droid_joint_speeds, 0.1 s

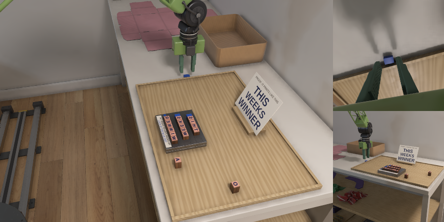R joints -17 53 79 -1 48 -72, 966 279 29, 0 -1 -100, 100 0 0, 33. Torso joints 607. Camera 725 -653 651, 13 75 -65, 98 -17 -1

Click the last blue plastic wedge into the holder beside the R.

[0.00, -0.01, 0.01, 0.03, -0.01, -0.02, 0.68, -0.001]
